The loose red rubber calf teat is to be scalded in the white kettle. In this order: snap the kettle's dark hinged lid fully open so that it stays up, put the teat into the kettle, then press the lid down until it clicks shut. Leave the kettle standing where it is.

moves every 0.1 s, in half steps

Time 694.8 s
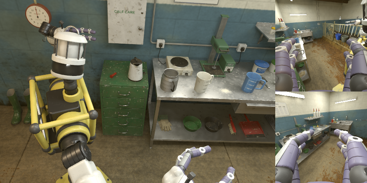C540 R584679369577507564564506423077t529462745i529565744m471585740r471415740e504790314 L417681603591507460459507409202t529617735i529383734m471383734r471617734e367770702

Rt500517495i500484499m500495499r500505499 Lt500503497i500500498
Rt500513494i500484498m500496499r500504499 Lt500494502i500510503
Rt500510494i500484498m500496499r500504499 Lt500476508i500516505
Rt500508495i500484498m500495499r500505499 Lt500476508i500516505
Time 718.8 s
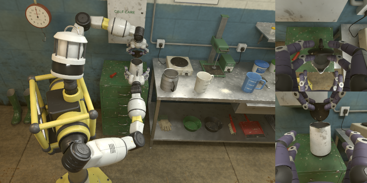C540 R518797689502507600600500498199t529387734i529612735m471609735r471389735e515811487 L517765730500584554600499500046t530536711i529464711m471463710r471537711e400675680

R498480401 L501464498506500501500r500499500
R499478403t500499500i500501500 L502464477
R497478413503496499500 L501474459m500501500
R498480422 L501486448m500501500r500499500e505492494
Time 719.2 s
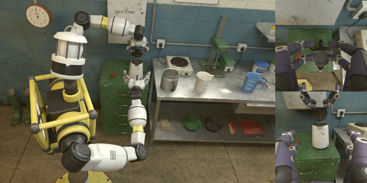C540 R518792666502507600600500498202t529383735i529617734m471617735r471383734e519822470 L517758727501582557600499500044t530535711i529465711m471464710r471536711e400672678

R498484436 L500494445e505510504
R496490459 L498502460e507516508
R498498484 Le506510505
L501504498
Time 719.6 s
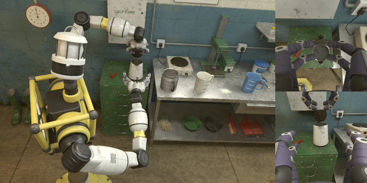C540 R517790657502506600600500498202t529383735i529617734m471617735r471383734e522824462 L517757719501582558600499500044t530535711i529465711m471465710r471535711e400673679

hold
L500502500
hold
L498500495
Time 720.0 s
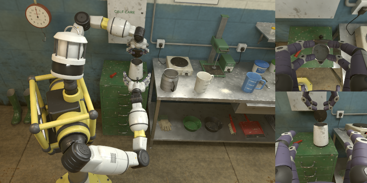C540 R517790657501506600600500499202t529383735i529617734m471617735r471383734e523824462 L517757719500582557600500500044t530535711i529465711m471465710r471535711e400674679

L489506480502504501500
L475514467502508501500
L452524470503514499500
L435536484503520499500e411528537
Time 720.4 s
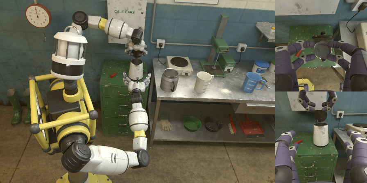C540 R517790657501506600600500499202t529383735i529617734m471617735r471383734e523823462 L512760713504581559600500494044t530535711i529465711m471465710r471535711e394673681

L421550500501522498500
L419558510500522500500
L416566511500520500500
L417572509502518501500e394580540
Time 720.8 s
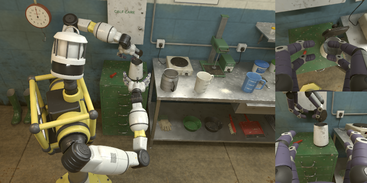C540 R517790657501506600600500499202t529383735i529617734m471617735r471383734e523823462 L496771714515579559597499478044t530535711i529465711m471465710r471535711e370685690

L420576508502516501500e400592537
L425574506502514501500e403600531
L431568502502514501500
L436564500501512503500
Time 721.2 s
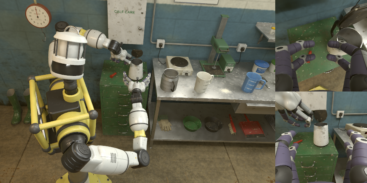C540 R517790657501506600600500499202t529383735i529617734m471617735r471383734e523823462 L482785715522578559594498467044t530535711i529465711m471465710r471535711e349707697

L445560500501510503500
L454552499502508501500
R500500500 L459546499502508501500
L461546500502508501500
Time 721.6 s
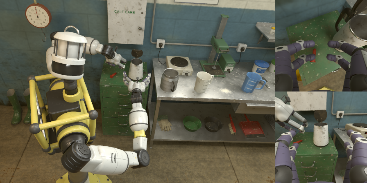C540 R517790657501506600600500499202t529383735i529617734m471617735r471383734e523823462 L470797715527577557591499458044t530535711i529465711m471465710r471535711e334733699

L461548500502508501500e451640487
L461552500502506501500e451630478
L461552500502506501500e454606471
L467550501502504501500e460586471
